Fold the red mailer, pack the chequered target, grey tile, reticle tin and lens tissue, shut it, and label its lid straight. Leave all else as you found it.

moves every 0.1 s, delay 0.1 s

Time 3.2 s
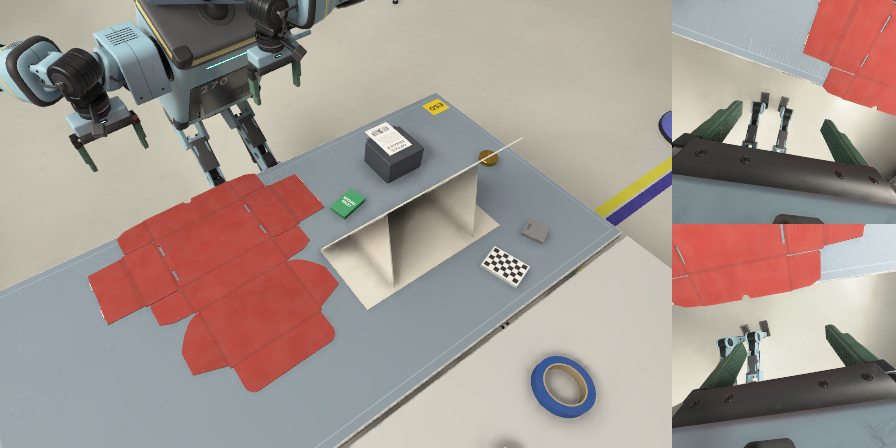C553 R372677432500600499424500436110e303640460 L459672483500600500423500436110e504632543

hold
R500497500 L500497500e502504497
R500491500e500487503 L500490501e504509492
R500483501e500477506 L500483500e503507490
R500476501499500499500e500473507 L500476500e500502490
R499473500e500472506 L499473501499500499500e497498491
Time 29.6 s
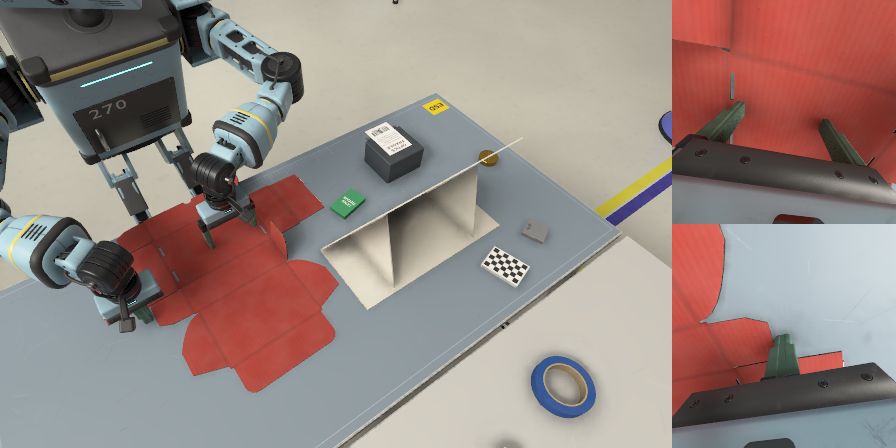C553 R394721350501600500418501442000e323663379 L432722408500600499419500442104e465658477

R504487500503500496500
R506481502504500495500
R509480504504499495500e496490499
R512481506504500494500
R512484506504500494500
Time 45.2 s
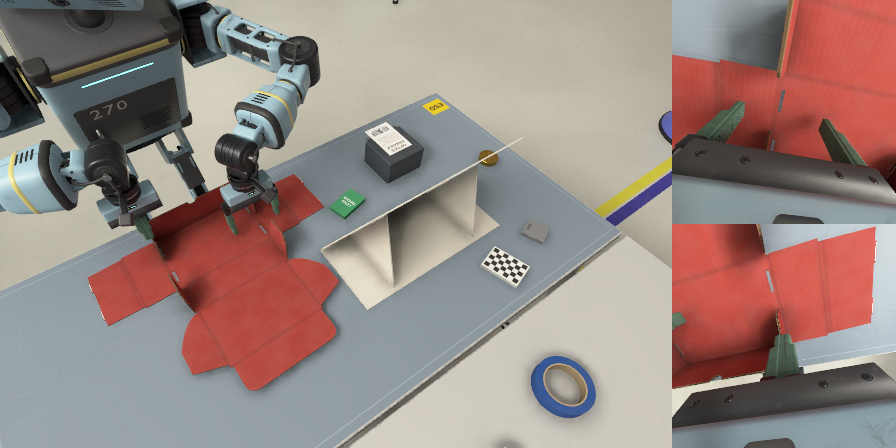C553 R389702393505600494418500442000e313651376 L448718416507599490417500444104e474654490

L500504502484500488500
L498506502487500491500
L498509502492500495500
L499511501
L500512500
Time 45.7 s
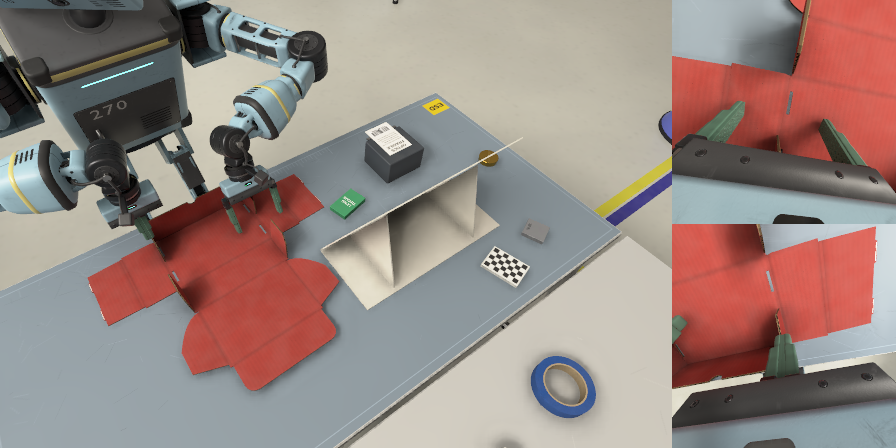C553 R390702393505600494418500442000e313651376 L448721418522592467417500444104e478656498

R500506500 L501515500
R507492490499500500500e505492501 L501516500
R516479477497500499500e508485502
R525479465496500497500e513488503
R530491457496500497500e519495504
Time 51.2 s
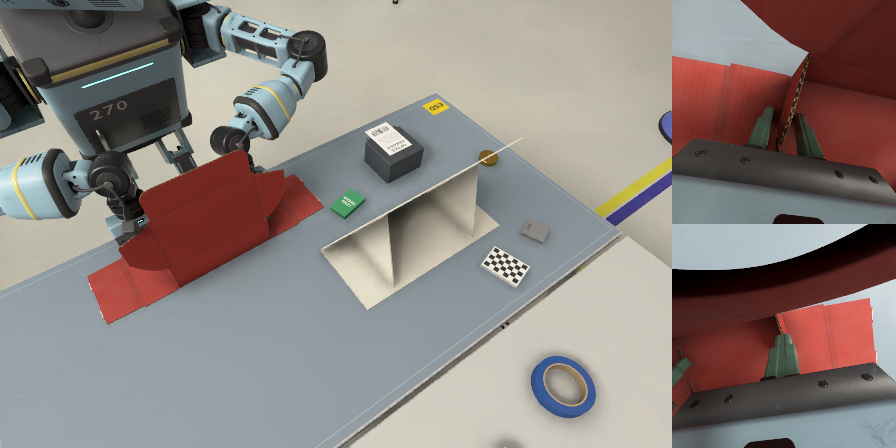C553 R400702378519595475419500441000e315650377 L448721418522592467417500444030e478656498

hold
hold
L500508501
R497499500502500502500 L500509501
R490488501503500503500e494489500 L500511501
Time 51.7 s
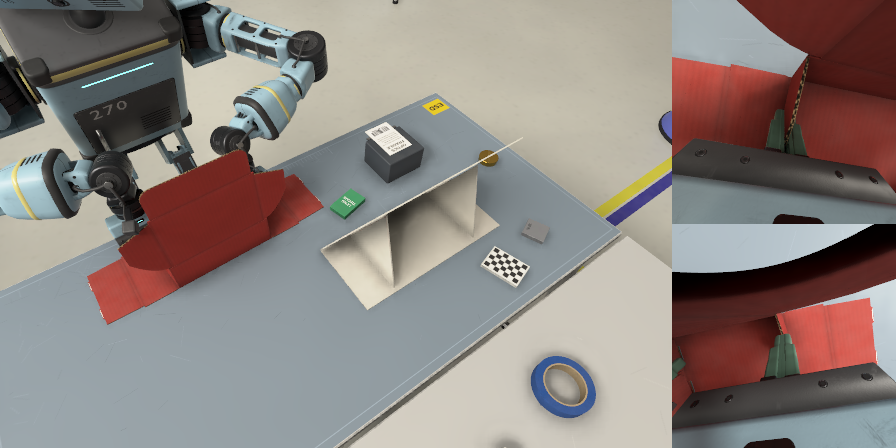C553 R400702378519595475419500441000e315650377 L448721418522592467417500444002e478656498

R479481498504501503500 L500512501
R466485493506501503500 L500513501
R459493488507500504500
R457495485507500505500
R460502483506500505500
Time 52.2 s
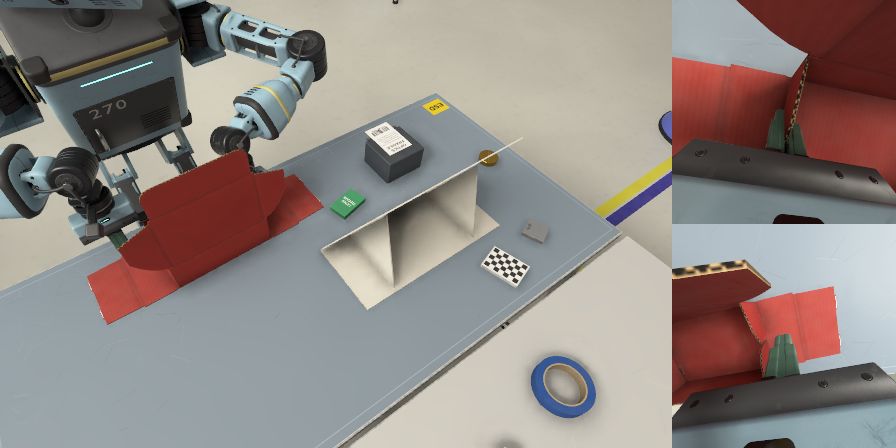C553 R383695375512598485419501441000e303647376 L448721418522592467417500444002e478655498

R464513479506500504500e469504502
R467521476507501504500
R469523475507501505500
R471523477506500505500
R475521479505500504500
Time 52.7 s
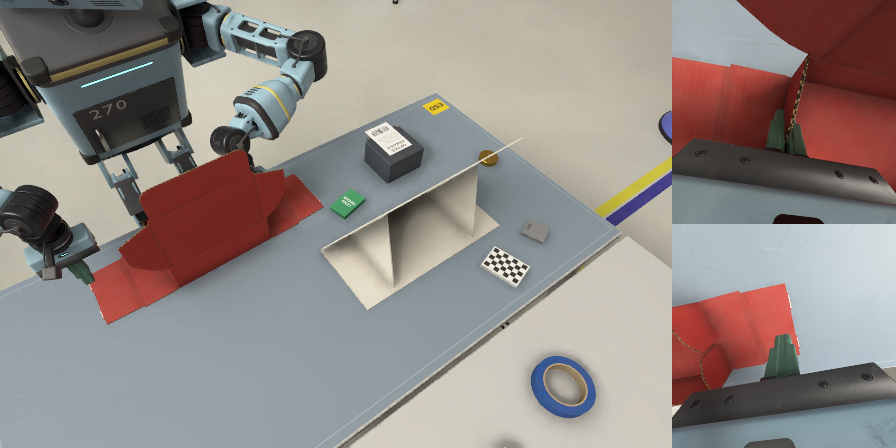C553 R364703363504600497419502442000e288650377 L448721418522592467417500444002e478656498

R482521485504501503500
R492523493
R499519498500500500500
R501509499
R501502499
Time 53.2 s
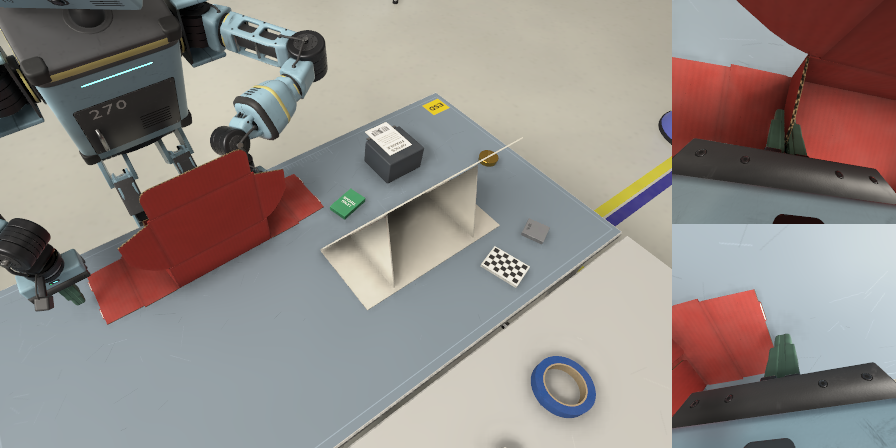C553 R358714358502600501418502442000e284655377 L448721418522592467417500444002e478656498

hold
hold
hold
hold
R500500500
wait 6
R504512501500499500500
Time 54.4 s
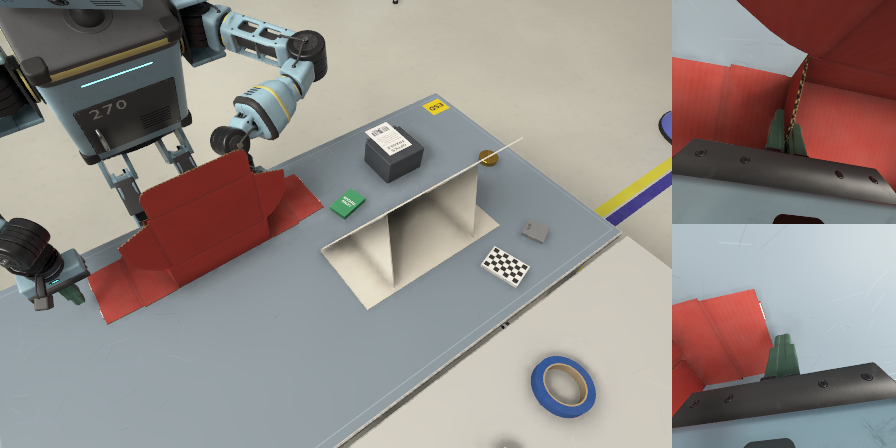C553 R357714358502600501418502442000e283656377 L448721418522592467417500444002e478656498

R506522502500498500500e505505499
R505521503
R505512502500499500500
R505506503
R506502503
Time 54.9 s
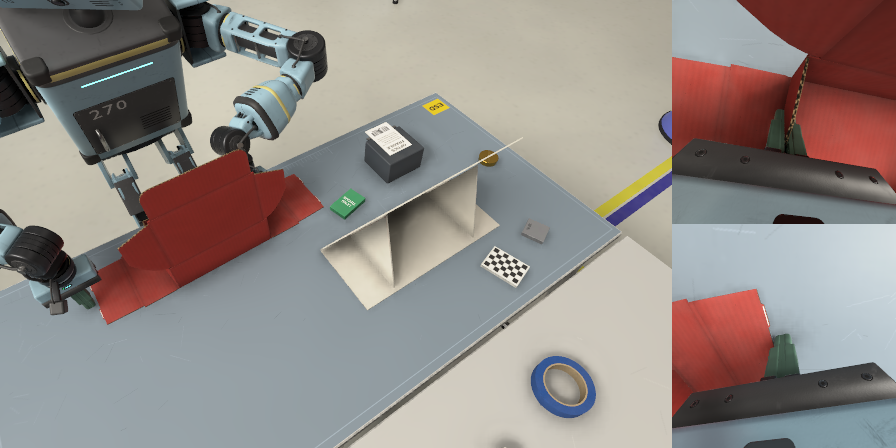C553 R359721359501600501419502441000e285658377 L448721418522592467417500444002e478656498

R506501503
R504498501
R503492500502500498500
R504486501503500496500
R506481503503500495500
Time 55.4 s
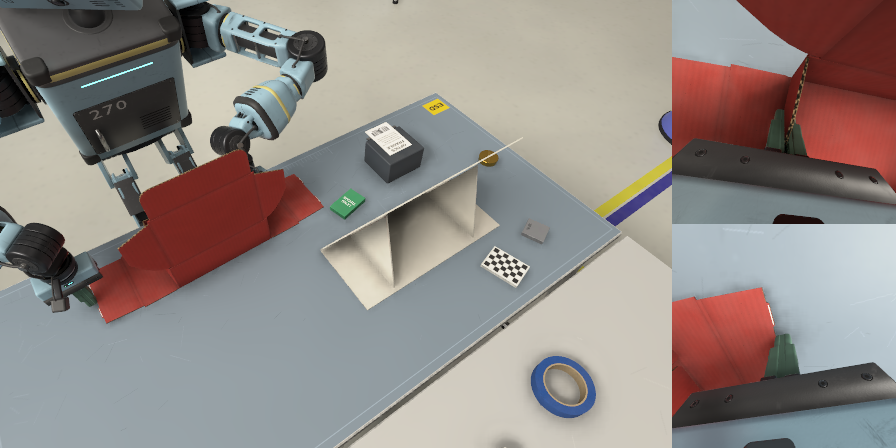C553 R361720360502600502420503441000e286657377 L448721418522592467417500444002e478656498

R509479505504500495500
R512480507504500495500
R511484507504500494500
R500498499505500493500
R488514490506499491500
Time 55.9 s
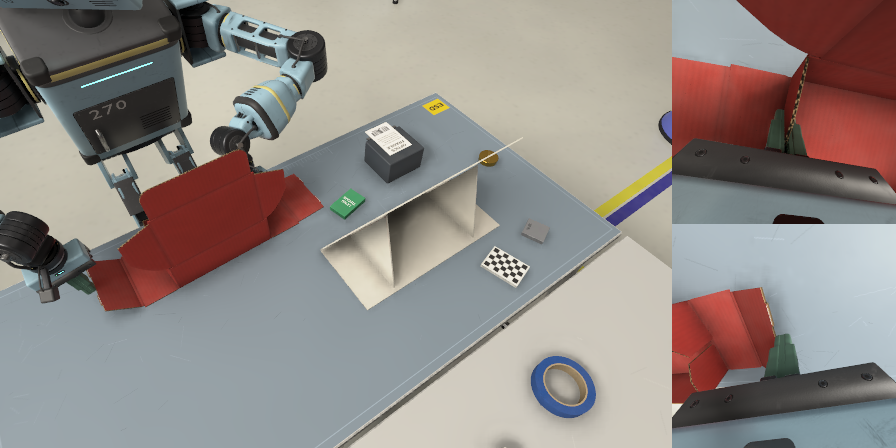C553 R364709363512599509420515441000e284655377 L448721418522592467417500444002e478656498

R487525489507500491500
R493528494507500491500e486512505
R504519502506500492500e493508503
R512505507505500494500e498504501
R516488510504500494500
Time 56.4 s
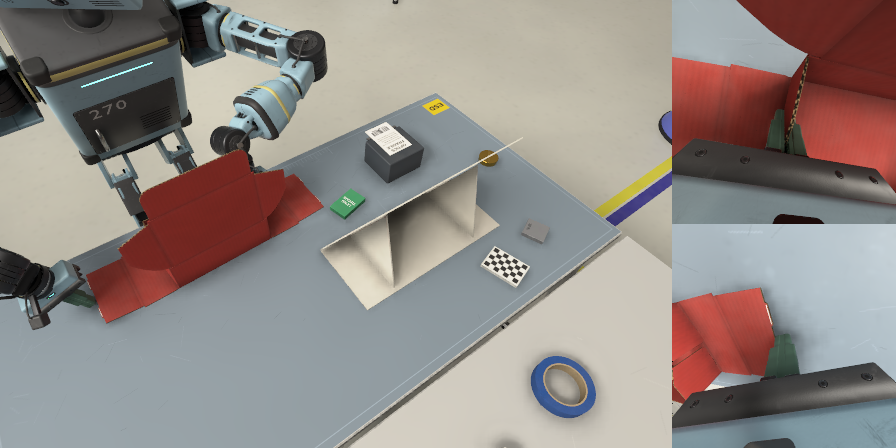C553 R360720360526595519424532444000e277661380 L448721418522592467417500444002e478656498

R521477514504500494500
R528489519501499493500
R532510523497499492500
R530519522496499494500
R523515517497499496500
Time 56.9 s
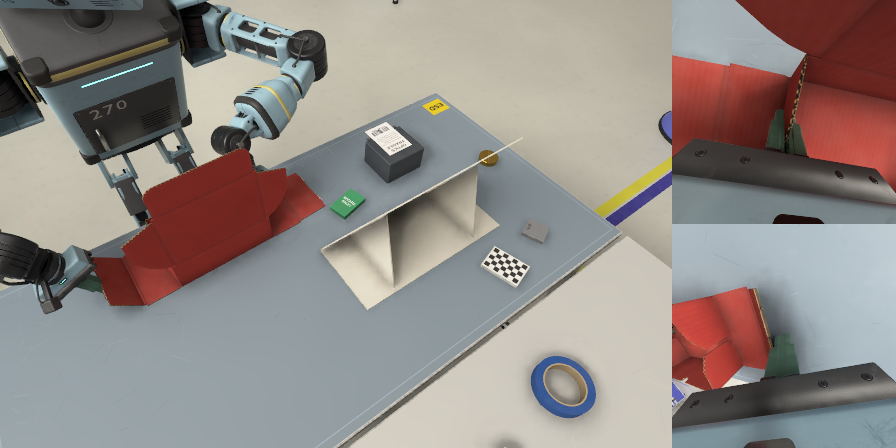C553 R370715367538591519428542444000e277661379 L449721418523592468418500443002e479656499

R515502509
R508489504499500499500
R508480504500500499500e504490498
R511476506501500498512e505489498
R513477506502500496500
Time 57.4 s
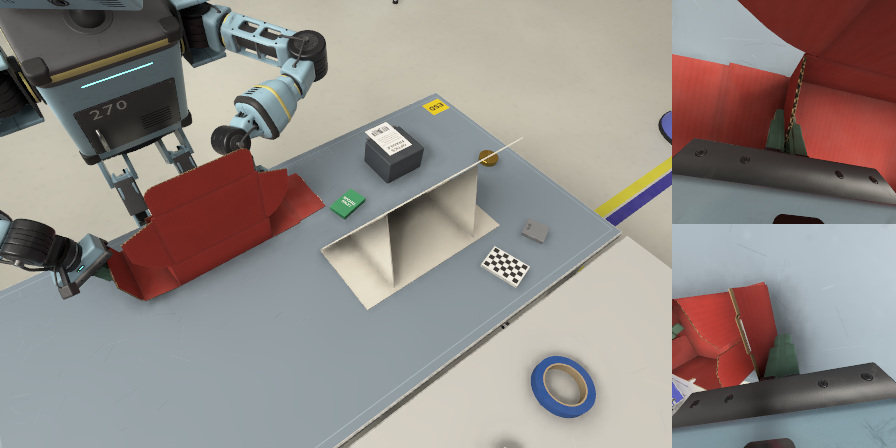C553 R377713372540590518430543443000e281662378 L448721418522592467418499443003e479656499

R514480508504499495530
R515486509505499494500
R516493509505499493525
R516498509506499493500
R516500510506499493510
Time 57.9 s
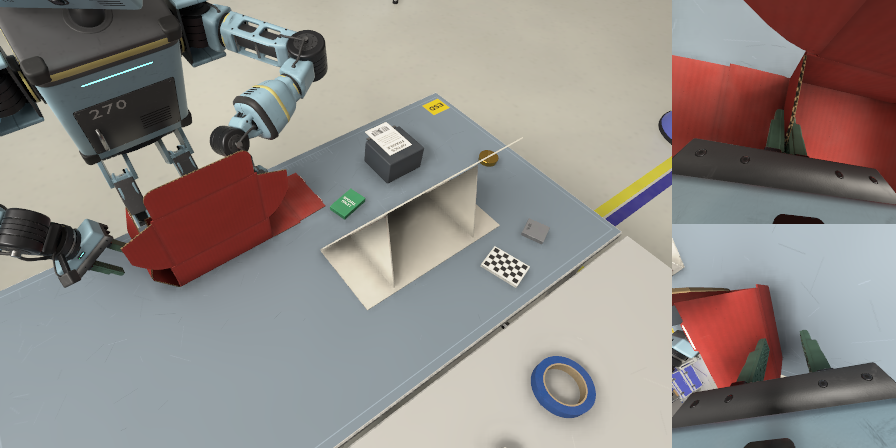C553 R384703377550583525436554446050e282660378 L449721418524591467418500443002e478656498

R519494514503499493500
R523487518500499494500
R523490516495500498500e515492496
R521500511489501504500
R517507507483503512500
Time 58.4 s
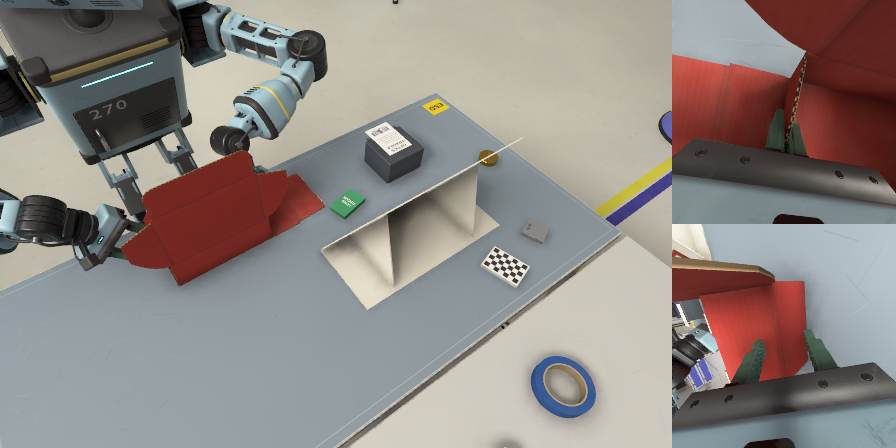C553 R394700385556579525441559444054e287661377 L448721418523591466418500443002e479656498

R514510504478506518497
R511514500476508518500
R508517496477508516492
R504517492480507512500
R502515491484505507489e522493502
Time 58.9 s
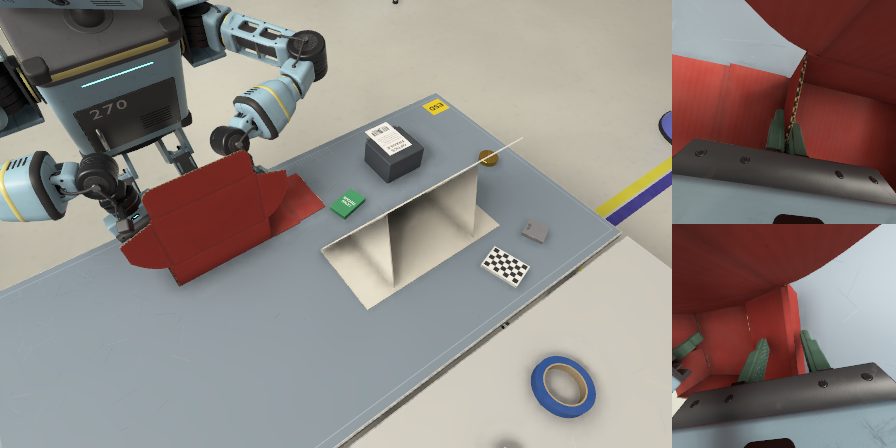C553 R400706386531594484424515437044e307652376 L448721418523591467418500443002e478656498

R500513491488503502500
R500512491490502499504
R502514491494502500500
R505515492497502502500
R504514494
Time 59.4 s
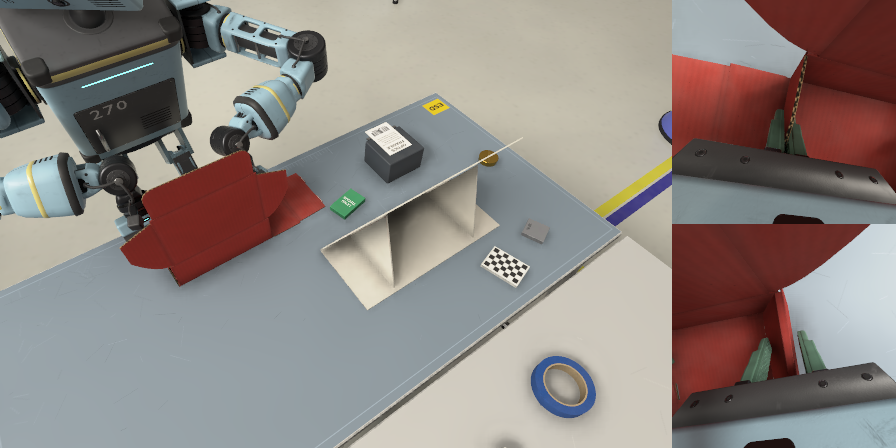C553 R401712383527590466420502440038e314652377 L448721418523591467418500443002e479656498

R501511496499500501494
R497505495
R494500494500500500476
R495498493
R496498494
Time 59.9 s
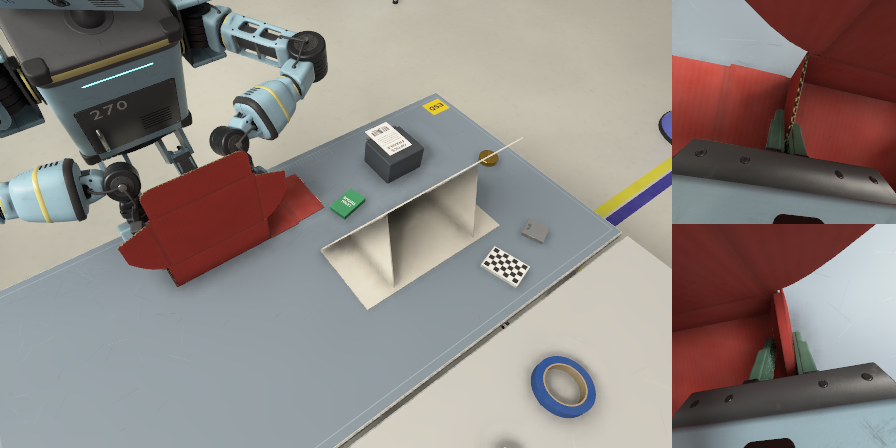C553 R400714381527590465420501440020e315653377 L448721417522591466417500444002e478656498

hold
hold
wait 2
R502499500
R503499500
hold
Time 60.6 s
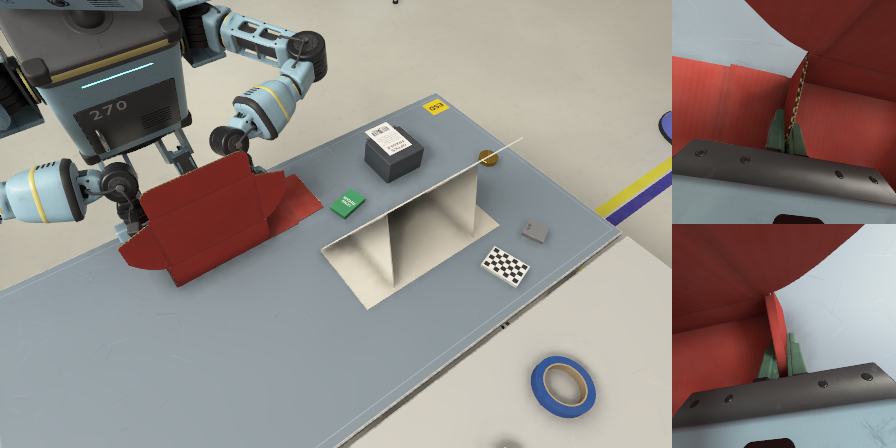C553 R399714380525590464419499441009e314653376 L448721417522591466417500444002e478656498

hold
R502506500
R502511500
R502515501 L501513501
R502520501e503507501
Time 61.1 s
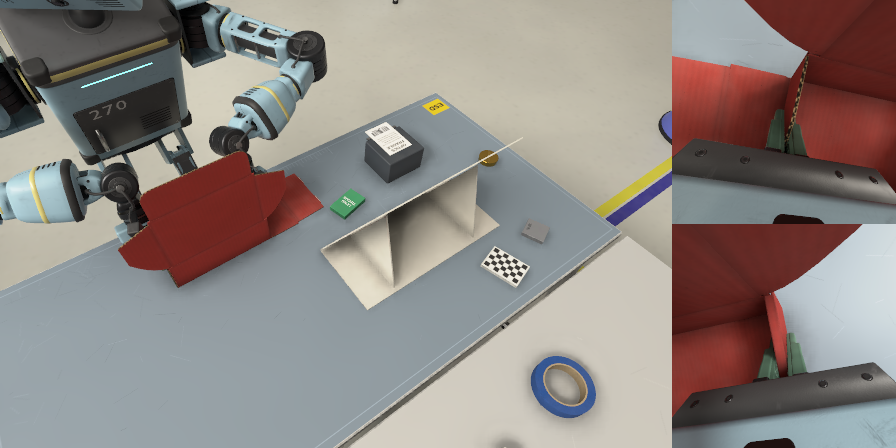C553 R399714380526589463419500441010e314653377 L448721417523591467417500444002e478656498

R502522501
R502521501
R502518501
L501513501501500501522
R502514501
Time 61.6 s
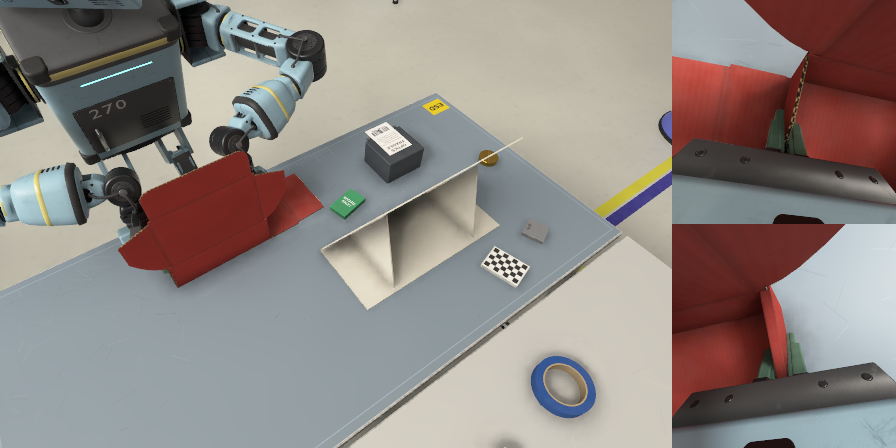C553 R400718380526589463419499442010e315655377 L448721417523591466417500444003e478656498

R502512501 L501510502502500500500
R502511501 L502496510504499501500
L497478515506499503500
L492458515505500504500
L490452516506500505500e502473507
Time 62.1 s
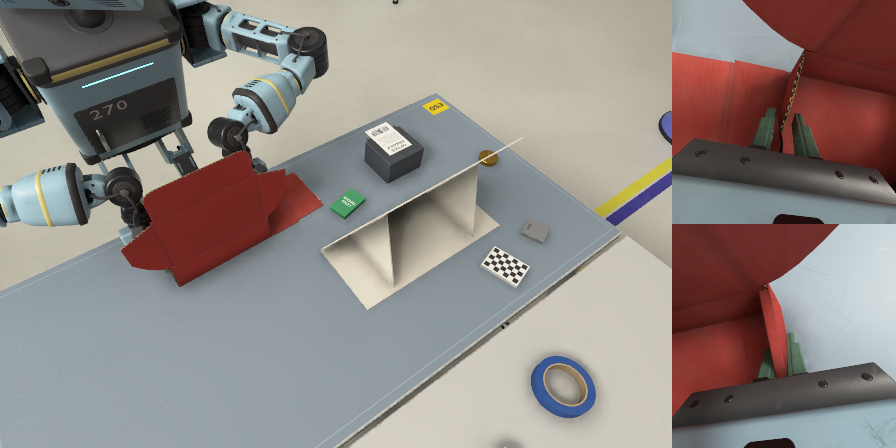C553 R400718380526590464419499441009e315655377 L446717421520594471417500444024e479654499

L499455518507500505500e504474513
L512462519507500505500e505480518
L531478518507500505500e508491525
L546494516507500505476e509500528
L550506517507500505500
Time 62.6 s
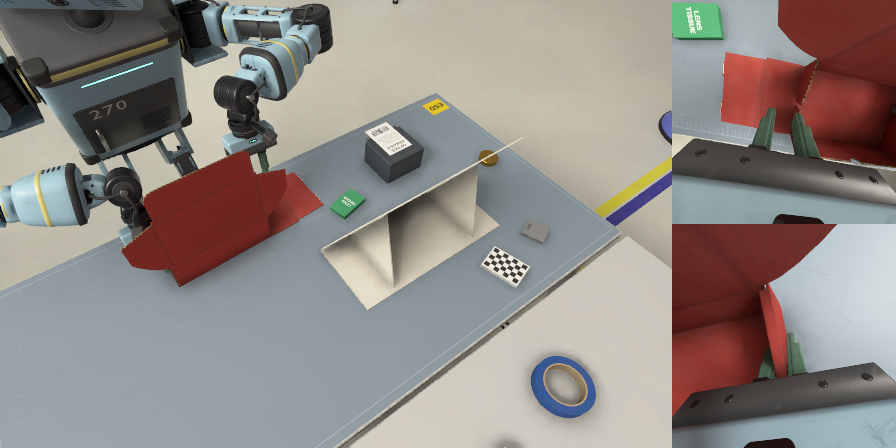C553 R400718380526590464420500441009e315655377 L453696432511598483417499444024e482643508

L548513519507500505500
L545521522507499505500
L542526523507499505500
L537527522506500504500e503509516
L532525518505500503500
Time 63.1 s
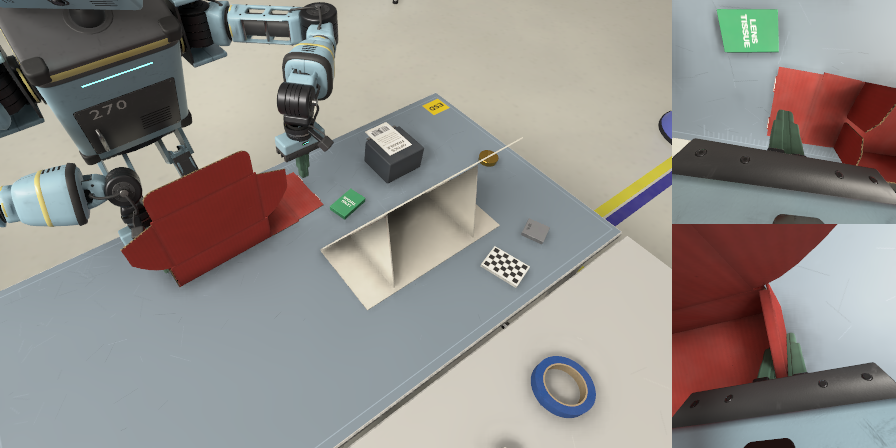C553 R400718380526590464420500441009e315655377 L477705444501600495418498443000e485649522

L519524510
L506524503
L501515500501500500500
hold
hold
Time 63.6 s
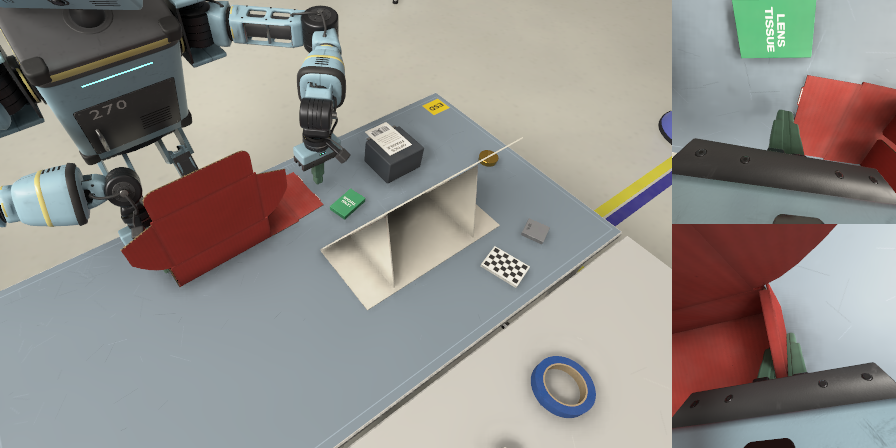C553 R400718380526590464420500441009e315655377 L484715448498600499418498443000e486653525

L500501499
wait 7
L494512504500499500500
L488523508500498500500
L490521505
L495512499
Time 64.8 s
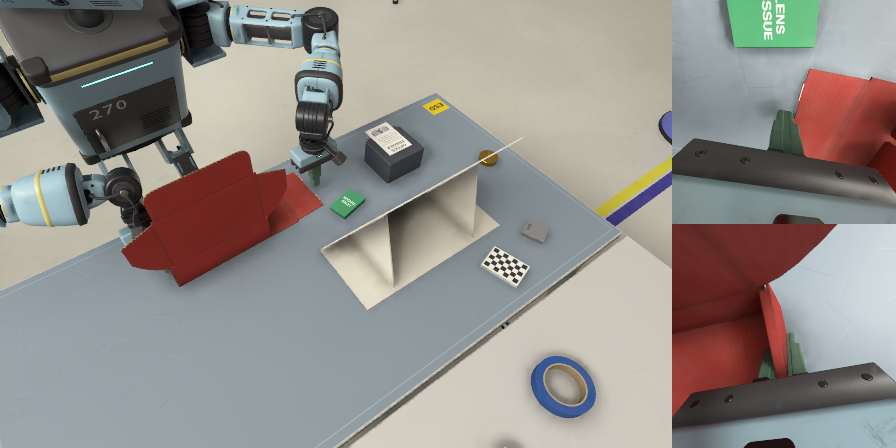C553 R400718380526590464420500440009e315655377 L481720450499600499419498441000e486655526

L496506496
L496503496
L496501496
L497499496
L498492497498500502500
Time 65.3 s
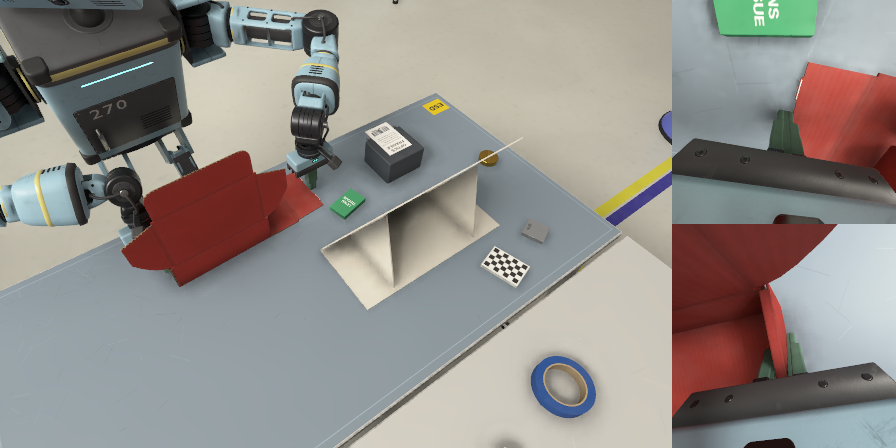C553 R400718380526590464420500440009e315655377 L479723449499600499419499441000e486656525

L497485496497500504500
L494481494496500505500e501491505
L492480493496501505500
L489480491496501506500
L489483491496500506500
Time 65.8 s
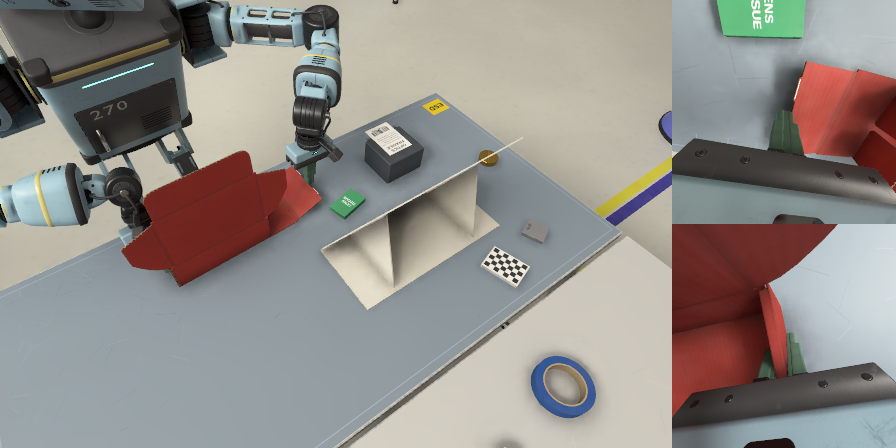C553 R400718380526590464420500441009e315655377 L478716448494600496420493441000e486653527

L501498499495500507500
L513514507494501509500
L515526508493500510500
L509529504493500509500
L498519498494500508500
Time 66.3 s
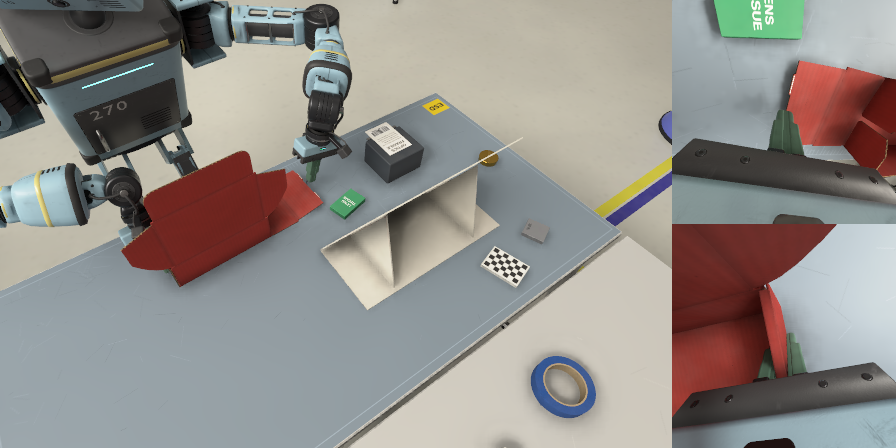C553 R400718380526590465420500440009e315655377 L479717449480597485422475443000e486657534

L489504491495500507500
L485487488496500506500
L480478485495500505500e500493496
L473490480493501502500
L477509482493501498500
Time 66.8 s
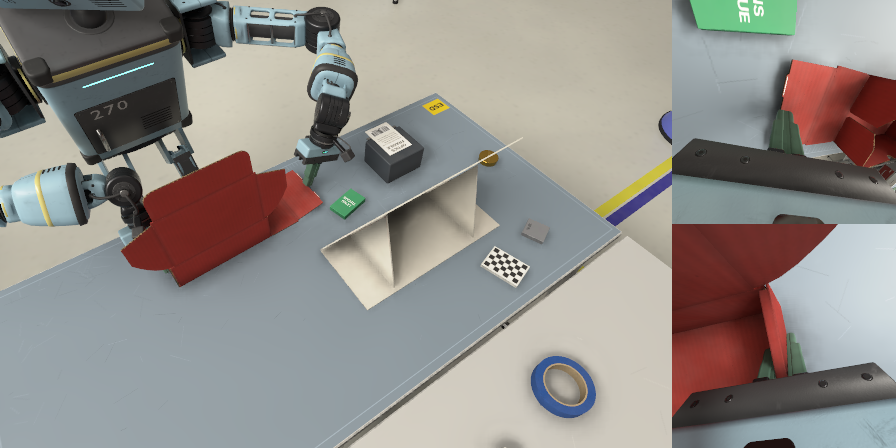C553 R400718380526590464420500440009e315655377 L474716446468592476426460446000e486658535

L480516485494500498500
L484510487495500498500
L489499491
L493489494
L493481493
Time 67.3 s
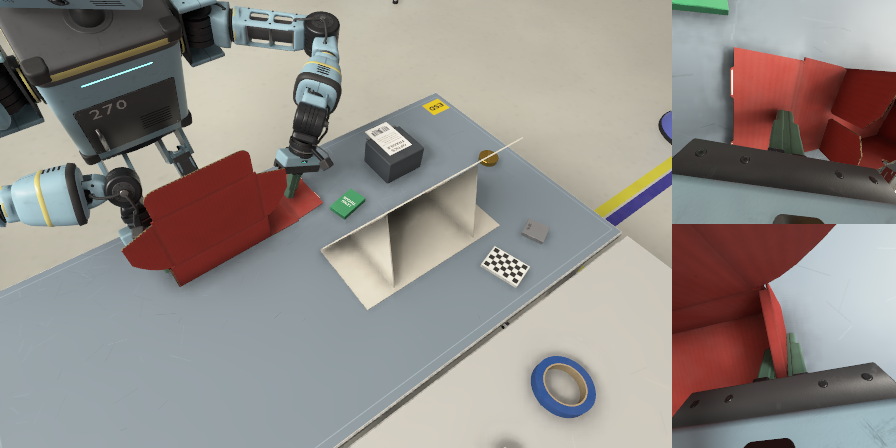C553 R400718380526590465420500440009e315655377 L464720438471590468424458451000e486661532

L491477492499500502512
L490478492497500504500
L490482492496500505530e500495497
L490487491496501506500e500498497
L489491490495501507524e500501498
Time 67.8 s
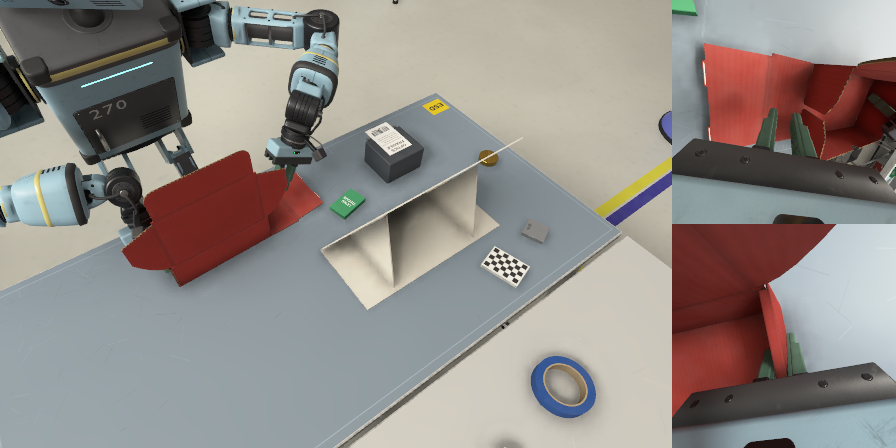C553 R400718380526590465420500440009e315655377 L459709435468588465425454452019e486658530

L488496489495501508500
L487497488495501507511
L481491486494501506500
L476485484493501503500
L478491484496500496500
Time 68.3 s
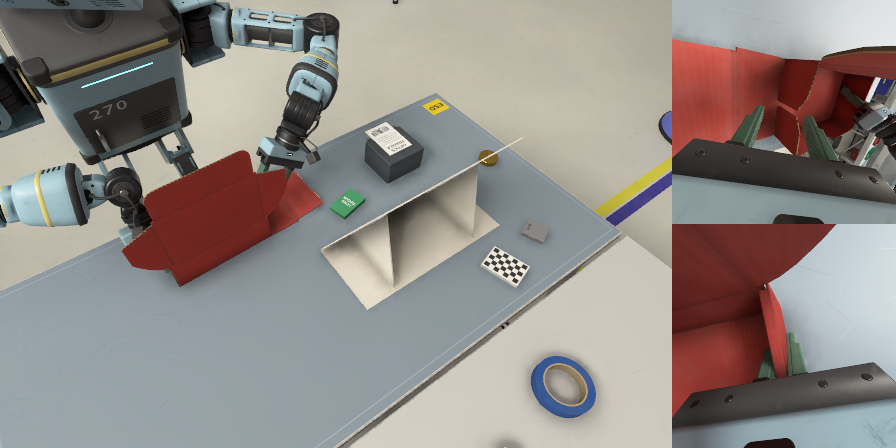C553 R400718380526590465420500440009e315655377 L451704428456579457432439459055e486659528

L483501485501498488500
L488508487506496480500e496481469
L493510489510494474497e492475459
L499511490510493473500e488477456
L502514492508492474491
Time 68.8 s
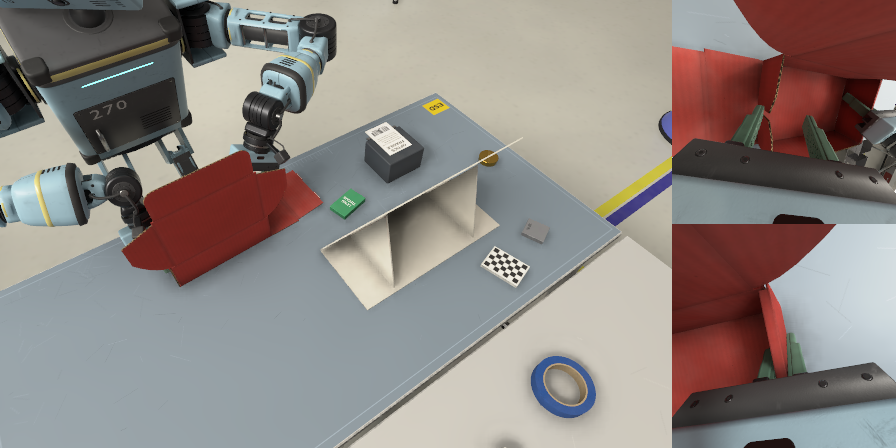C553 R400718380526590465420500440009e315655377 L442704421481589460420462453053e484652514

L504514494505493478500
L505514496501495483489
L507511497497497488500
L507510498496498492505
L506512495498499494500
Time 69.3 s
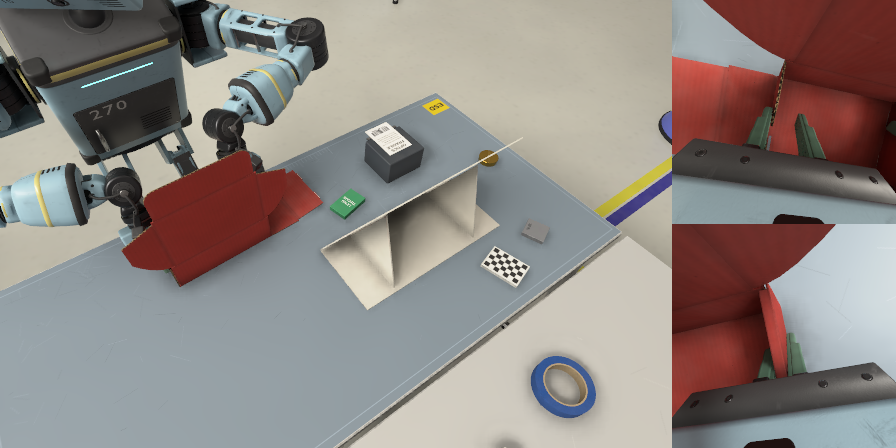C553 R400718380526590465420500440009e315655377 L444711418519592465418496443033e479648499

L505514492500499496500
L503512494
L502509498501499500494
L504504502
L506499504500500500475
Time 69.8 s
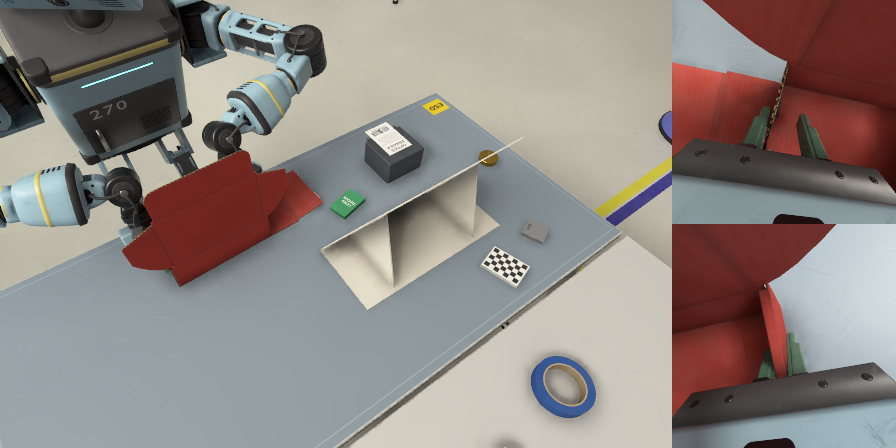C553 R400718380526590465420500440009e315655377 L446717416526590464419500441034e477651496

L505497502
L503497500
hold
hold
hold
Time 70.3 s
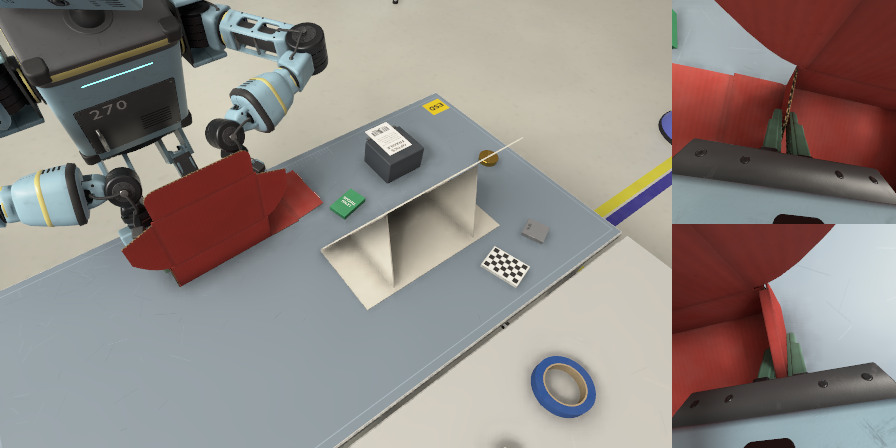C553 R400718380526590465420500440009e315655377 L448716418526590464419500441008e478650498

L497487505503500502500e501488503
L492472511505500504500e501480505
L490462515506500505500e500477506
L492461518507500505500
L508470521508500506500
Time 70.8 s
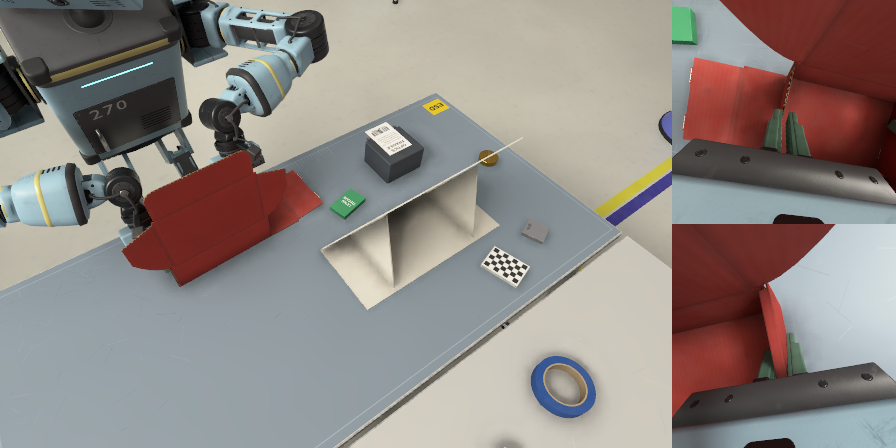C553 R400718380526590465420500440009e315655377 L444703423521593471419499441008e479644500

L526483525508500506500
L537494526507500506500
L541501526508500506492e510502534
L541509525508500506500
L539517523507500505500
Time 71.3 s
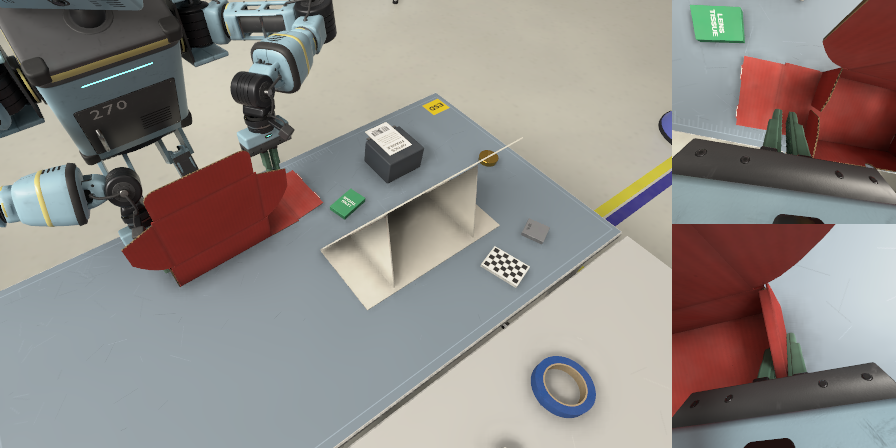C553 R400718380526590465420500440009e315655377 L460696437510598484419499441001e483641515

L537523522507500505500
L536525522508500505500
L533523520507500505500
L527521516506500504500e501506509
L516522509
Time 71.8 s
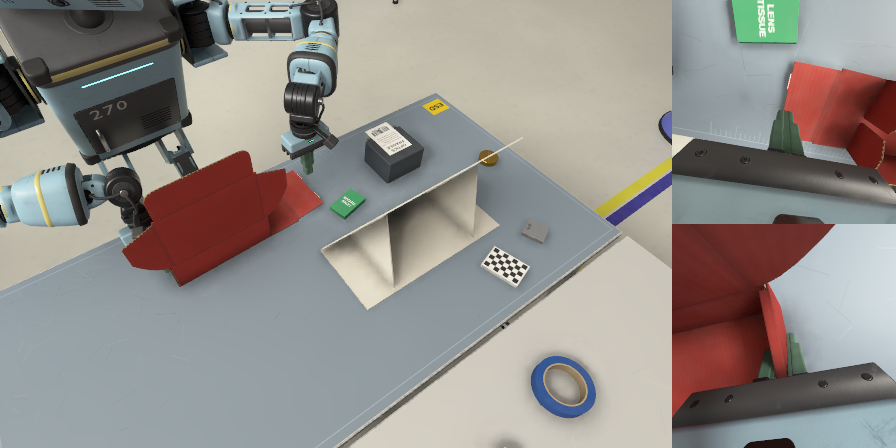C553 R400718380526590465420500440009e315655377 L479708449500600497419498441000e486648527

L506523502501500501500
L501516500
L500505499
hold
hold
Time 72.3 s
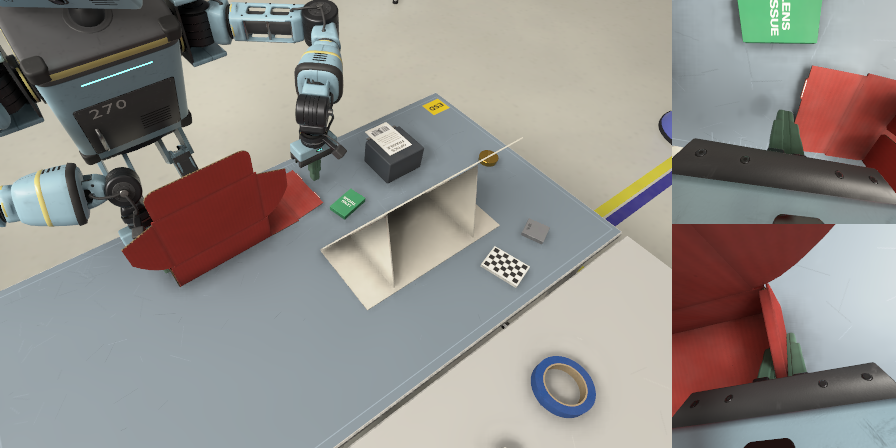C553 R400718380526590465420500440009e315654377 L482716451498600499419498441000e486650528

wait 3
L498512498
L495522497
L495520497
L496511496
L496505496
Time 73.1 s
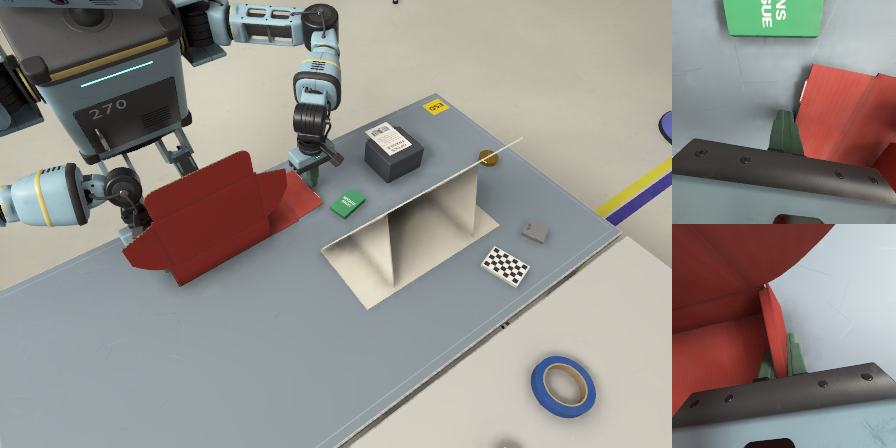C553 R400718380526590465420500440009e315654377 L480722450498600499419498441000e486653526

L496501496
L496499496
L497495497498500502500
L496491496496500505500
L495488495494500509500
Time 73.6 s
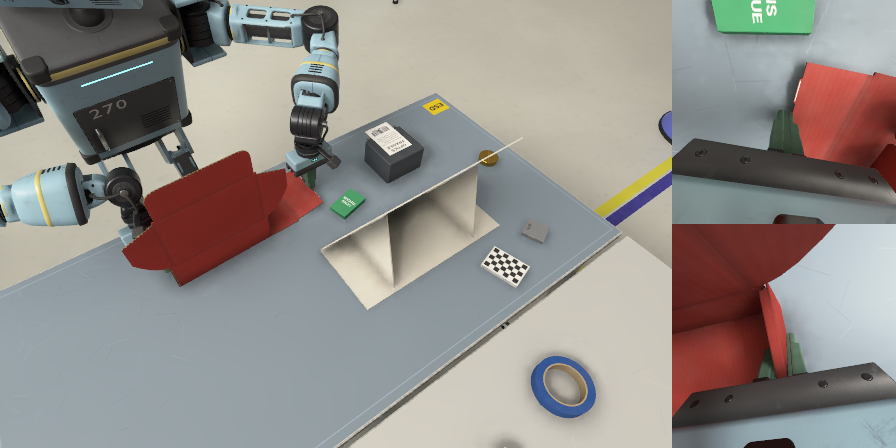C553 R400718380526590465420500440009e315654377 L478722449498600498419497441000e486653526

L493487494491501513500
L491487493489501515500e501501516
L489490491488501516500e501503514
L488494490489501516500
L490498491493500510500
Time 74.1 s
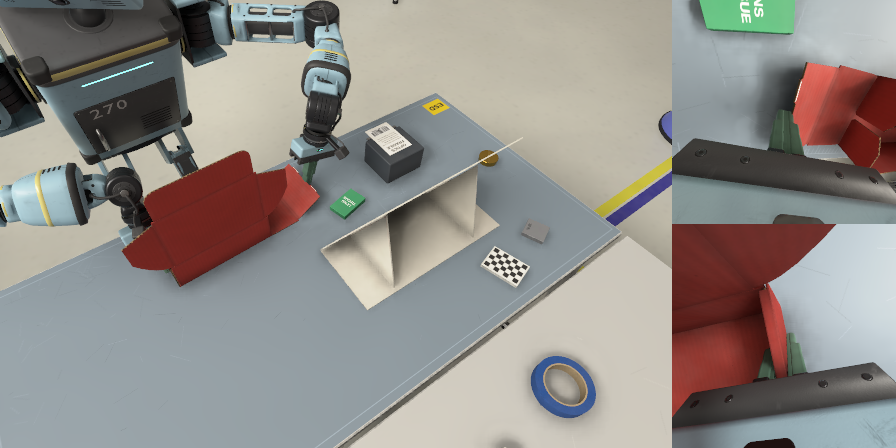C553 R400718380526590465420500440009e315655377 L476716448479596484422474443000e486654533

L493501494497500504500
hold
hold
L488510491496501499500
L479517484493501498500
